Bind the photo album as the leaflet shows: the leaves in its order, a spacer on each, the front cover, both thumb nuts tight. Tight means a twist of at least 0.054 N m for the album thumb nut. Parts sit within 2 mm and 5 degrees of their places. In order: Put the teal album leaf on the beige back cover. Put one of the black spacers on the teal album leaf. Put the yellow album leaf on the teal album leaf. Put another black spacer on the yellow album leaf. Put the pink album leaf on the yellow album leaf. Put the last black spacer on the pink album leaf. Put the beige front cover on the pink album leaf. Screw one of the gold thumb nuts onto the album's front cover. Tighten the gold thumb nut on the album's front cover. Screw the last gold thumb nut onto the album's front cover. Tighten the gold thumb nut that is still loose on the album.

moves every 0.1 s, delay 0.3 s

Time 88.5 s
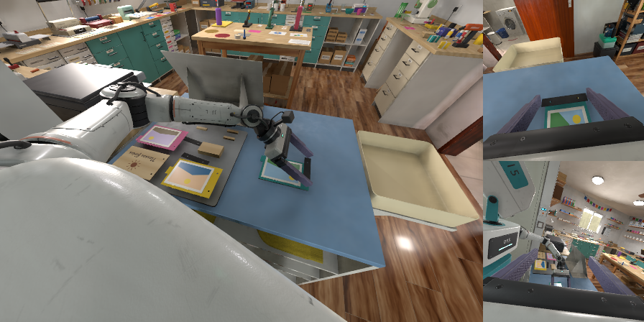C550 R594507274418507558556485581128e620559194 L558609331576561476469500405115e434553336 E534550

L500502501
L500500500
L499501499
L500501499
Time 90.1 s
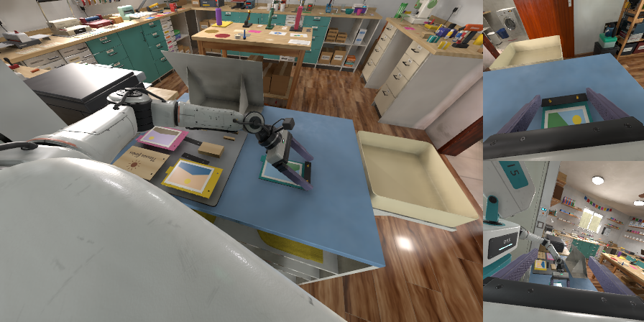C550 R594507274419507558556484581128e621559195 L560613331576560476470500405115e436556335 E534550

hold
L499509501
L500505500500500501500
L500501500499500500500
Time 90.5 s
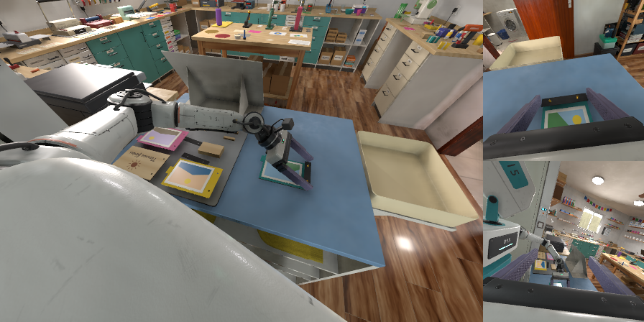C550 R594507274419507558556484581128e621559195 L560613331576560476470500405115e436557335 E534550

L500500501499500499500
L499501502
hold
L498501499
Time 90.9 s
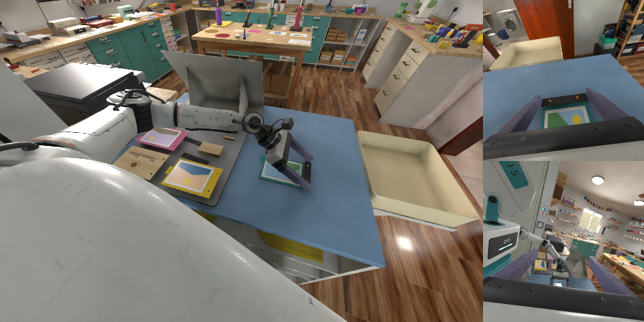C550 R594507274419507558556485581128e621559194 L559613331577559475469499405115e435557335 E534550

L500501498
L502502498
L501504499
L500506501
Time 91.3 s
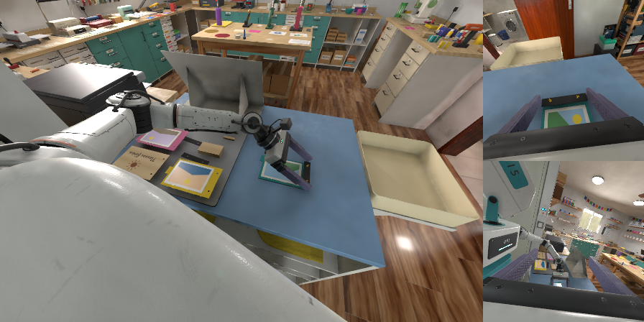C550 R594507274419507558556485581128e621559194 L559614331577559475470499405115e435557335 E534550

L499505501
hold
hold
L500500500500500500515
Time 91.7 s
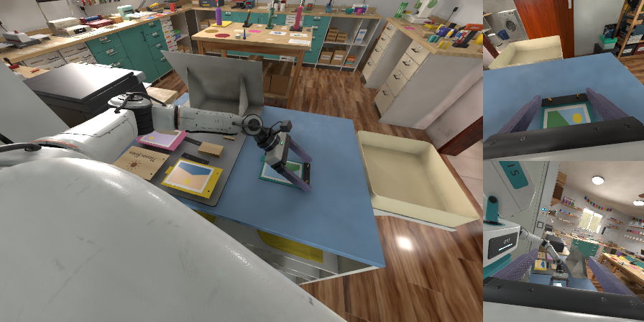C550 R594507274419507558556485581128e621559194 L559616331577559475470499405115e435558335 E534550

L500500500500500500511
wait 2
L500498500
L500493500
L500486500
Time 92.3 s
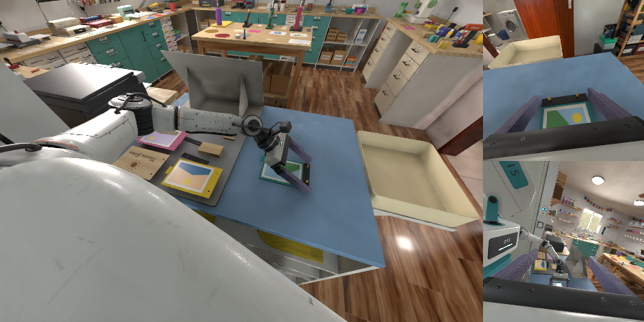C550 R594507274418507558556485581128e621559194 L559616331577559475470499405128e435558334 E534550

L497477500
L492472500
L477476500
L462483499500500501500
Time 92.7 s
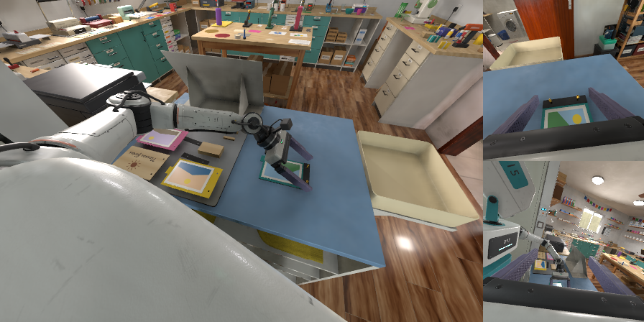C550 R594507274418507558556485581128e621559194 L559613331577559475470499405126e435557335 E534550

L453487498
L450490498
L449493498500501500500
L449494498
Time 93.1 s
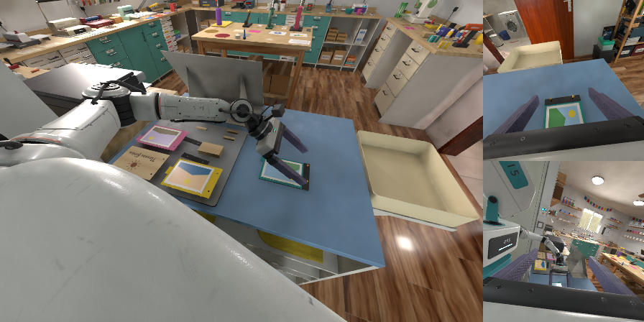C550 R594507274418507558556485581128e620559194 L549603331577559476470500405126e424551334 E534550

L448496498500501501500
L448497498
L448498498
L448500498
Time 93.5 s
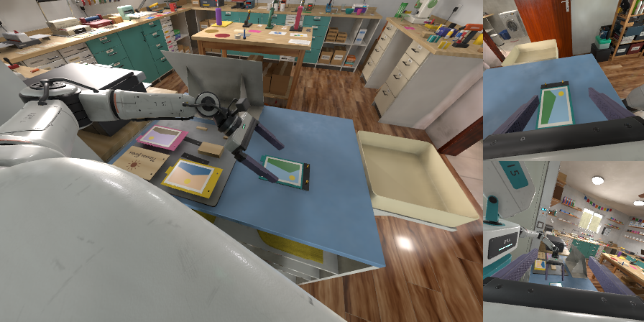C550 R594507274418507558556485581128e621559194 L524598330577560476470500405126e400545322 E534550

L448501498
L448502498500501501500
L448504498e478486469
L449505499
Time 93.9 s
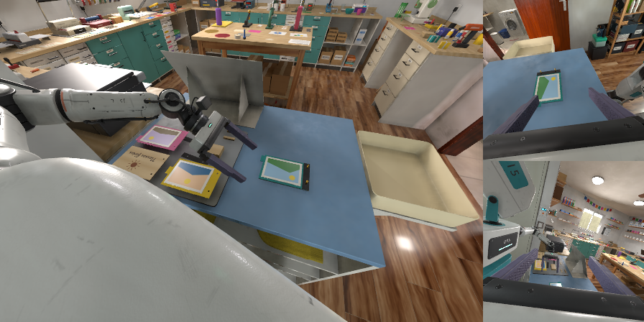C550 R594507274418507558556485581128e621559194 L504598330576560476470500405126e388540312 E534550

L449506499
L449508498500500501500
L454508499
L460507499
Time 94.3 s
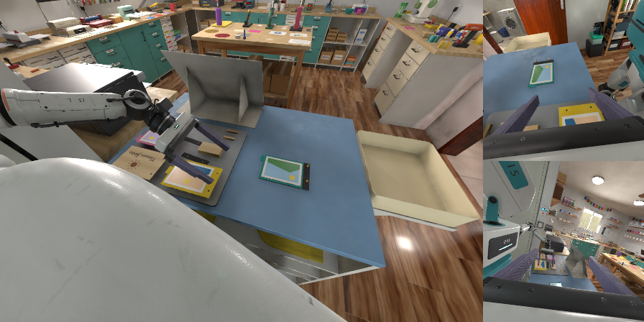C550 R594507274418507558556485581128e621559195 L481599329576561476469500405126e378533298 E534550

L470506499
L481504500
L491502500
hold
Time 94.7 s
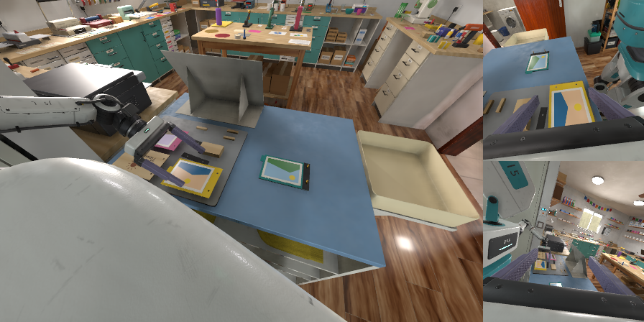C550 R594507274418507558556485581128e621559195 L459602329576561476470500405126e374528286 E534550

hold
L504504499500500501500
L508508498
L508511497
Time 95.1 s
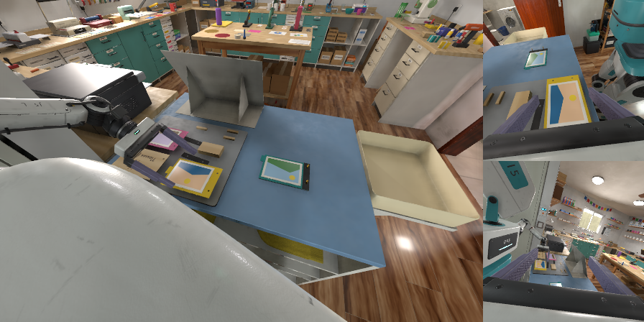C550 R594507274418507558556485581128e621559194 L456603329575561476470500405126e374528286 E534550

L507512498
L505512499
L504510499
L502506500
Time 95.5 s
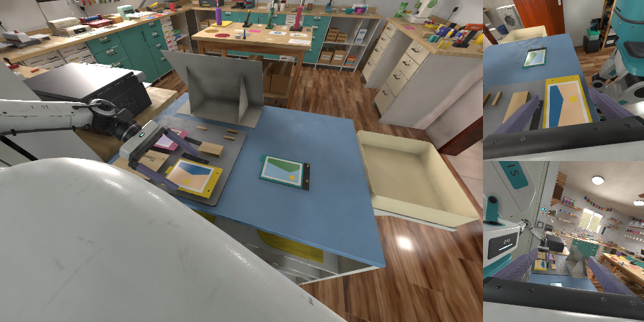C550 R594507274418507558556485581128e621559194 L458606328575562476469500405126e374528288 E534550

hold
hold
hold
L500500500500500500482
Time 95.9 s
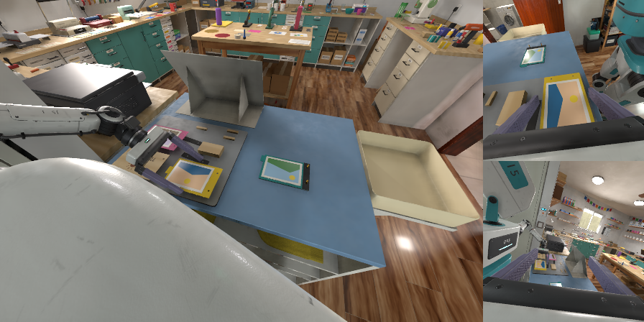C550 R594507274419507558556485581128e621559194 L460610328575562476469500405126e375529290 E534550

hold
hold
hold
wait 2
L500500500500500500492
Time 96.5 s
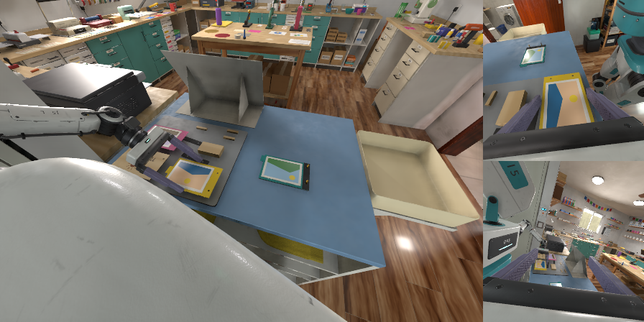C550 R594507274419507558556485581128e621559194 L460610328575562476470500405115e375529290 E534550

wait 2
L500493500
L503487500
L515485501
L528486502
L541488504
L549491504
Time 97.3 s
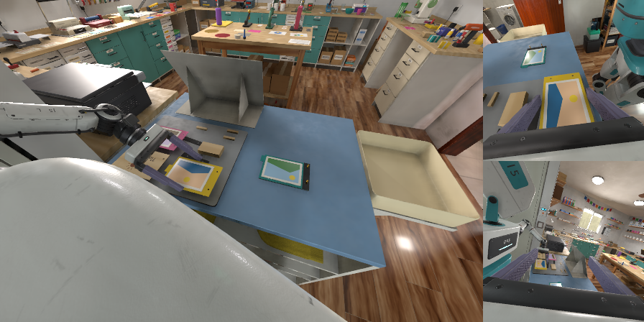C550 R594507274418507558556485581128e621559195 L461606328575562476470500405115e375529289 E534550

L552495504
L552497505
L552499505
L552502505
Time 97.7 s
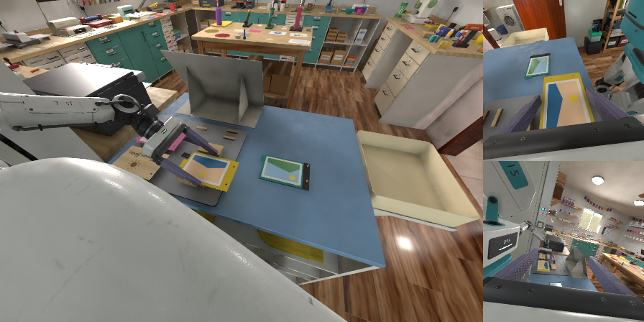C550 R594507274419507558556485581128e621559195 L480602329574562476469500405115e379533300 E534550

L552505505
L550507504e532515532
L546508504
L540508504
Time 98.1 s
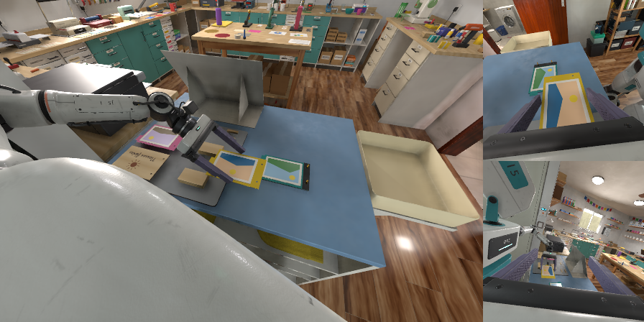C550 R594507274419507558556485581128e621559195 L500602331575562475469499405115e387540311 E534550

L529507503
L518505503
L508503501
hold
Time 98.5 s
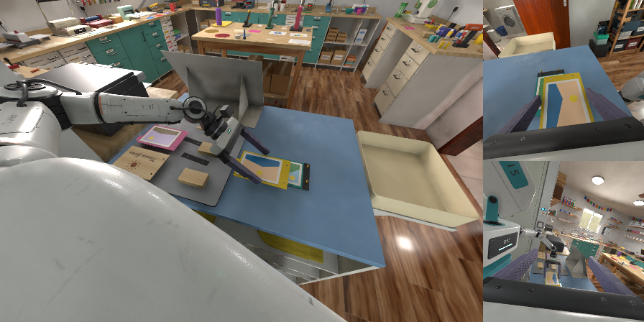C550 R594507274419507558556485581128e620559194 L521605332575562475469500405115e401546323 E534550

hold
hold
L507501503
L516502506
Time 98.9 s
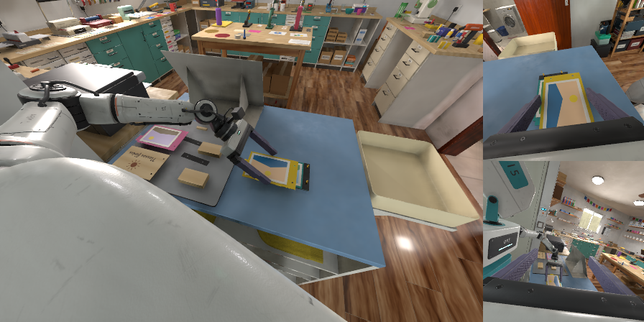C550 R594507274419507558556485581128e621559194 L526607332575562476470500405115e406548326 E534550

L524504507
L528505509
L525504508499499500500
L519503506
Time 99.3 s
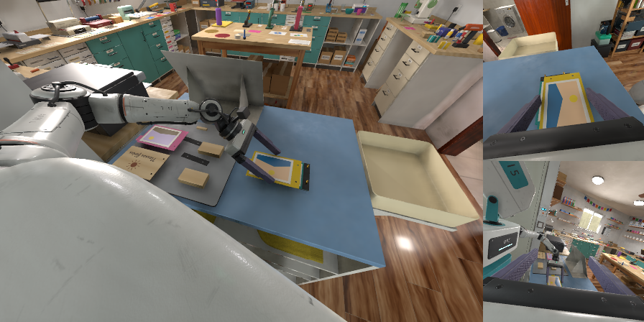C550 R594507274419507558556485581128e621559194 L532608334575562476469500405115e411550329 E534550

L510505504
L503507502
hold
L500501501
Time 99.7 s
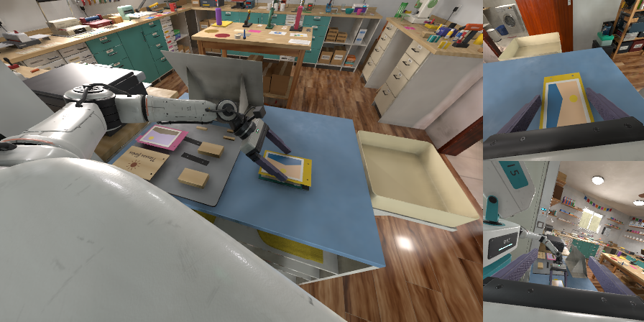C550 R594507274419507558556485581128e620559194 L540609337575562475470498405115e419552332 E534550

L499501500
L498501499
L499501499
L501501499
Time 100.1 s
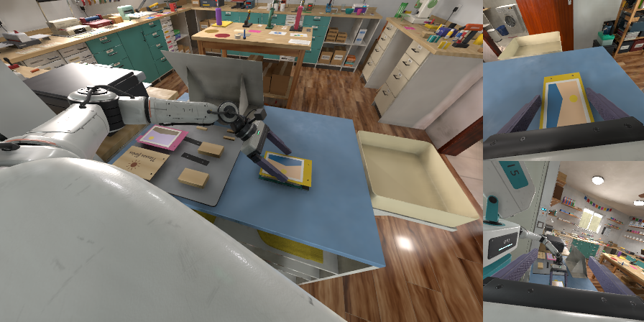C550 R594507274419507558556485581128e621559194 L540611337575562476470499405115e420553332 E534550

L501504500
L500505502
L499504501
L499503499
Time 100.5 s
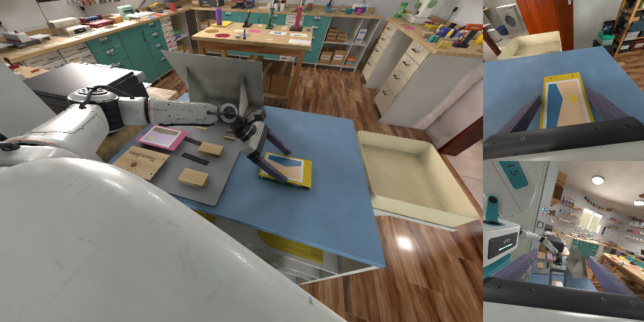C550 R594507274419507558556485581128e621559194 L540612337575562476470499405115e420553332 E534550

L500502498
L501502499
L501504500
L500506501
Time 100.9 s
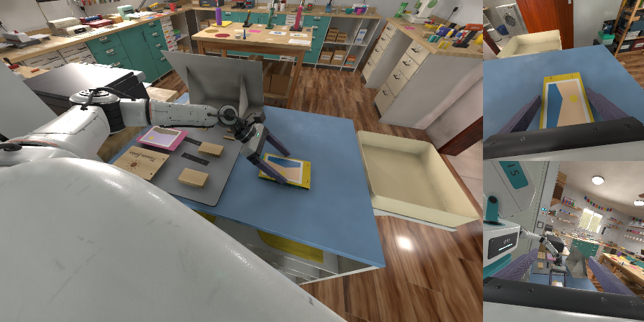C550 R594507274418507558556485581128e621559194 L540614337575562476470499405115e420554332 E534550

hold
L500502500
hold
hold
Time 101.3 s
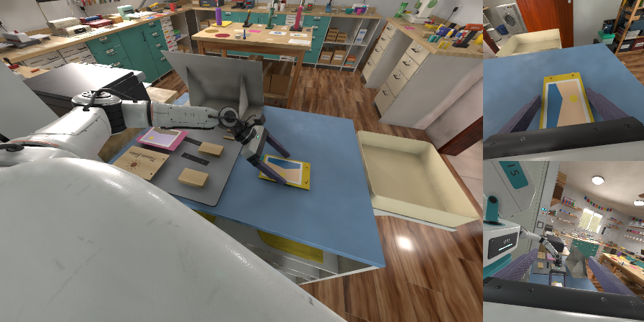C550 R594507274418507558556485581128e621559194 L540615337575562476470499405115e420555332 E534550

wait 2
Le501494502
Le502487504
Le504484505
L500500500e505483505
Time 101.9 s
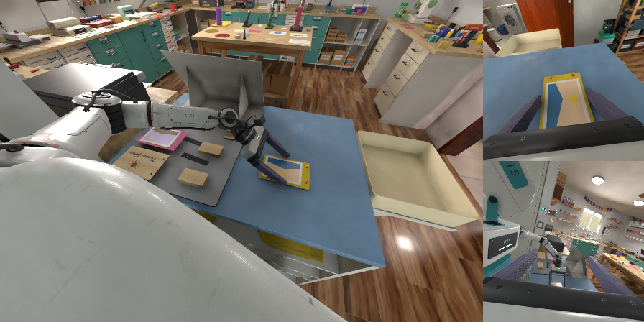C550 R594507274418507558556485581128e621559194 L540615337575562476470499405115e420554332 E534550

Le506482505
Le505483504
Le507485504
Le505486503
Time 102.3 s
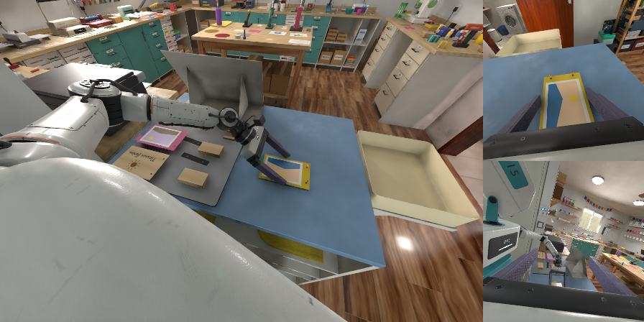C550 R594507274419507558556485581128e621559194 L540615337575561476470499405115e422549333 E534550

hold
hold
hold
L500500500500500500515
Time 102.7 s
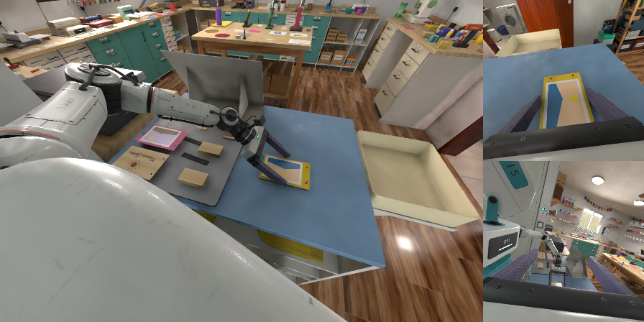C550 R594507274419507558556485581128e621559195 L540615337575561476470499405115e424542335 E534550

L500500500500500500511
hold
hold
L500496500
L500488500
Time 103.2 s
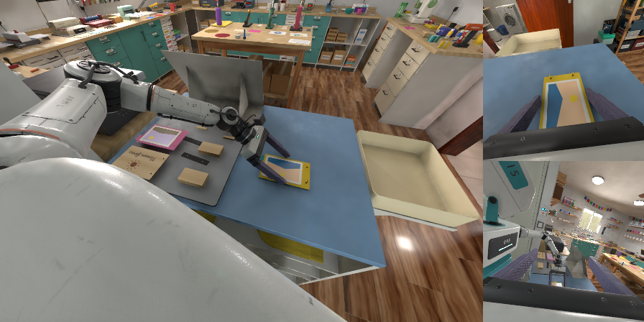C550 R594507274418507558556485581128e621559195 L540615337575562476470499405123e424541335 E534550

L497480500
L493472501
L481472504500501500460
L464479506500502500460
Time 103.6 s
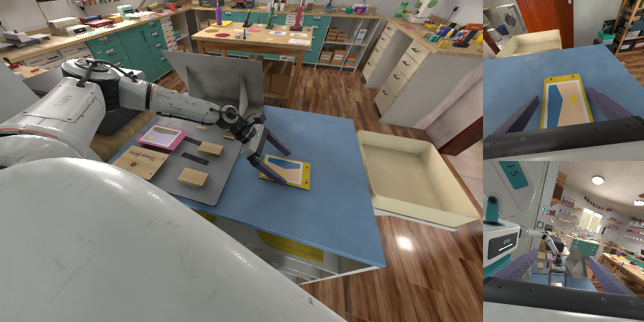C550 R594507274418507558556485581128e621559195 L540613337575561476470499405126e424540335 E534550

L452486508500503499460e462497481
L447490509500503499500
L446492509500503500460
L446495508500503500460
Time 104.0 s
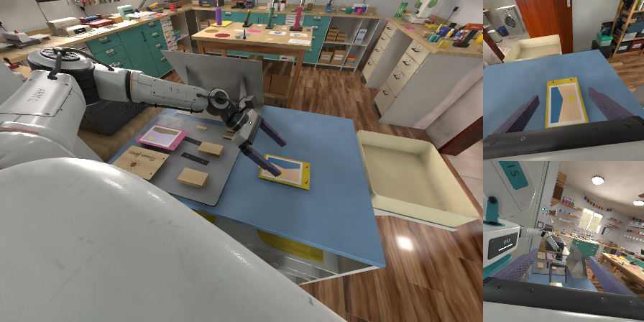C550 R594507274418507558556485581128e621559195 L528601339575562475469499405116e409535329 E534550

L446496509500503500462
L445499509
L445501510499503500500
L446503510499503500500
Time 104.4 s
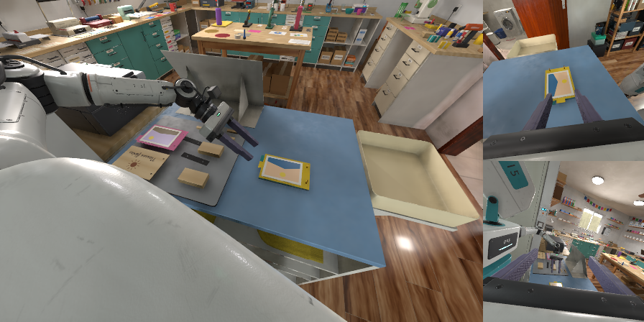C550 R594507274418507558556485581128e621559195 L505598343574561473465500406036e394537318 E534550

L446505510500503500500
L445507509500503500500
L448509509
L453510509500502501500
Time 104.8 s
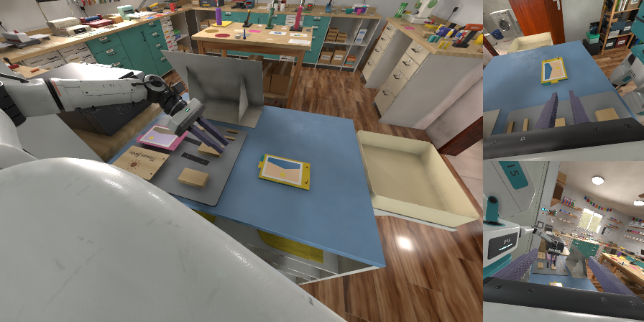C550 R594507274418507558556485581128e621559194 L481599348574561470462500407029e386538310 E534550

L462508507500502501500
L473506504500502501500
L484504502
L494502502
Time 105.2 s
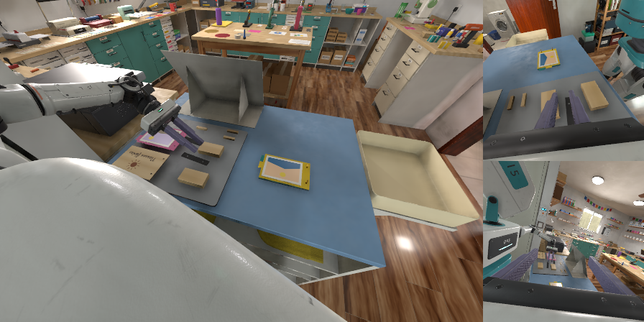C550 R594507274419507558556485581128e621559194 L459602352573561468459500409029e384538307 E534550

L499501501500500500500
hold
hold
L504504498
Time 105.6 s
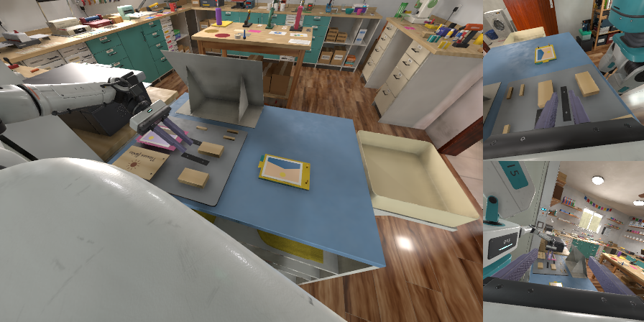C550 R594507274419507558556485581128e621559194 L453603353572561467458500409029e384538307 E534550

L508509496
L511514495
L513517495
L511517496
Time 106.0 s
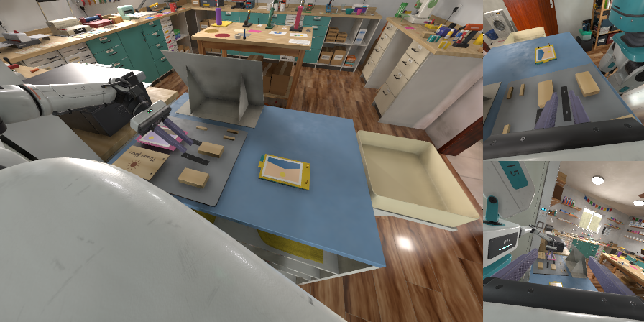C550 R594507274419507558556485581128e621559195 L455605352572561467458500409029e384538307 E534550

L507515497
L504512498
L503511498
L502507499
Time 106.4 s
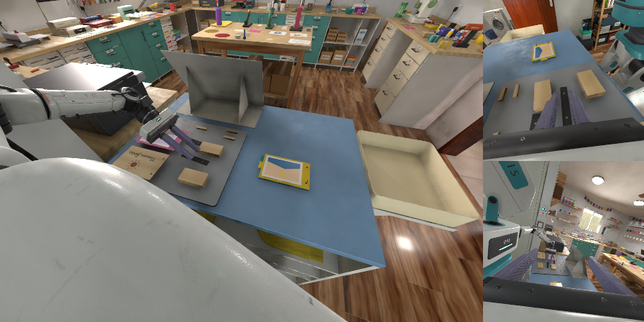C550 R594507274419507558556485581128e621559194 L459612350572561467458500409029e386539309 E534550

hold
hold
hold
L499502500500500501486
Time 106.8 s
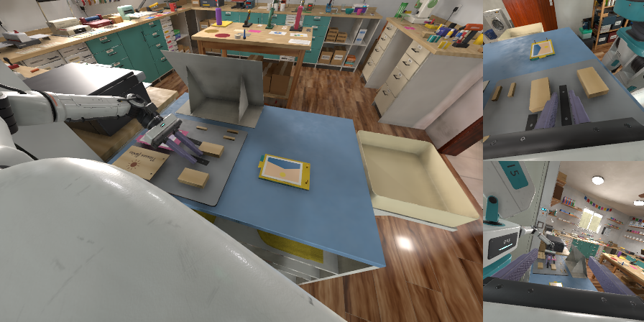C550 R594507274419507558556485581128e621559195 L461615350572561467458500409029e387539310 E534550

hold
hold
hold
hold
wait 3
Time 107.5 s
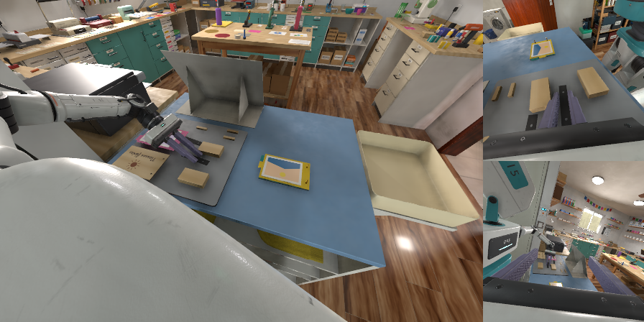C550 R594507274418507558556485581128e621559195 L461615350572561467458500409021e387539310 E534550

L499494500
L500486500
L504477502500499500500
L509474504500497501500
L524481511501491504500
L539489519502486506500
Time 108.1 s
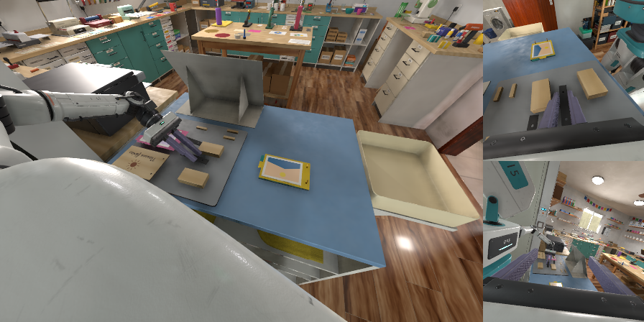C550 R594507274418507558556485581128e621559194 L461612350572561467458500409021e386539309 E534550

L547493523502483507500
L549494524502481508500
L550494522501480508500
L551494520501479507500
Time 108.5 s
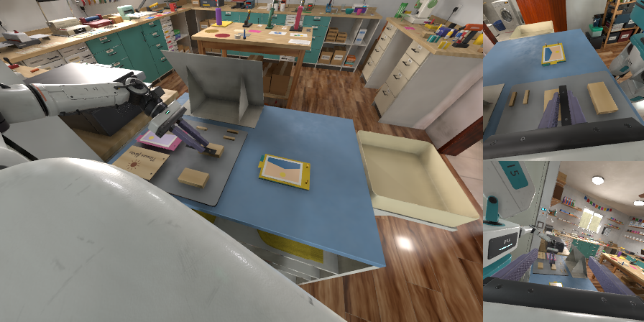C550 R594507274418507558556485581128e621559195 L471604354572566477470499405021e385538308 E534550

L550495516501478506500
Re500500500 L550496512501477505500e526491523
L547497507500476504500
L544498504500477502500
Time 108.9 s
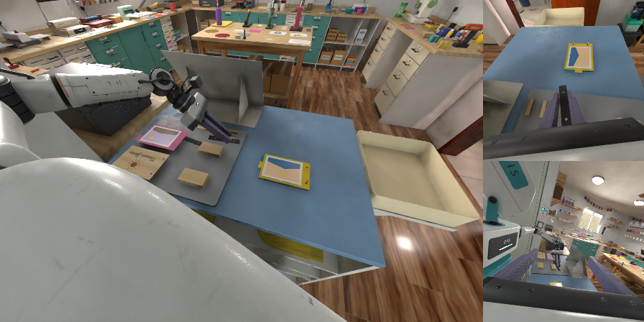C550 R594507274418507558556485581128e621559195 L495601364566575501503499400021e395537318 E534550

L540500498501477501500
L537501493501477500500
L534502489501477499500
L533504483502476497500
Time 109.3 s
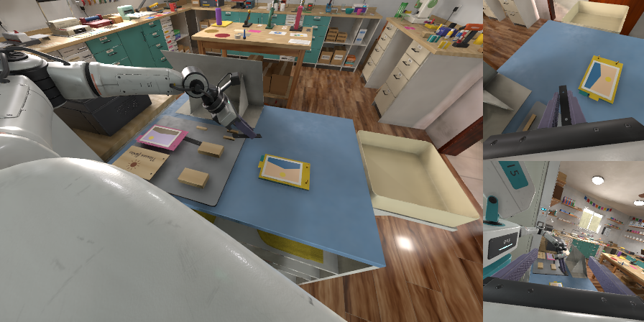C550 R594507274419507558556485581128e621559195 L516600367558578522536500407021e409533328 E534550

L533506477504474496500
L530506471506473495500
L526507464508473494500
L521508462509475494500
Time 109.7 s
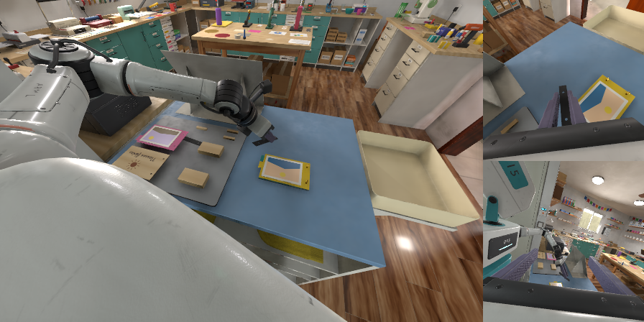C550 R594507274419507558556485581128e621559194 L529601361549577540562501422021e422533334 E534550

L516508463509478494500e576521492
L511506470507483496500e563510488
L507504478505488497500e547500488
L504503488503493498500e529497491
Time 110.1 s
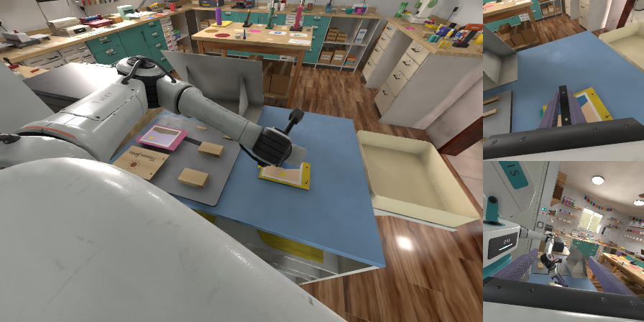C550 R594507274418507558556485581128e621559195 L540604346535568564587501452021e453542338 E534550

L501501496501497500500
hold
hold
L502501500
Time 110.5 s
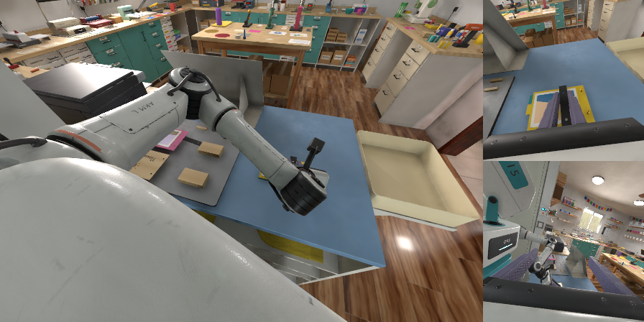C550 R594507274418507558556485581128e620559195 L544606336525560576595500469021e474544333 E534550

L508502500e507495498
L515503500e515489495
L523504501e523483491
L528505501e526488488
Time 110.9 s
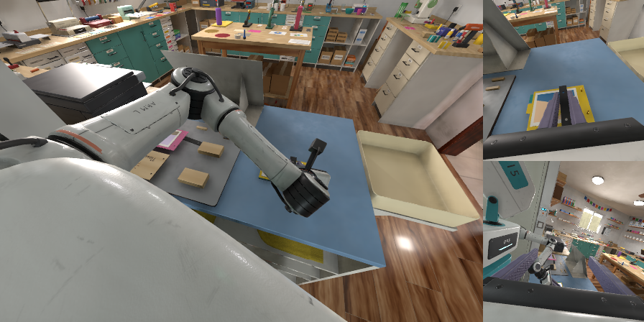C550 R594507274419507558556485581128e621559195 L544606336524561576595500470021e475544333 E534550

L525504500499500499500e519497490
L519504500
L510506500
L503507500
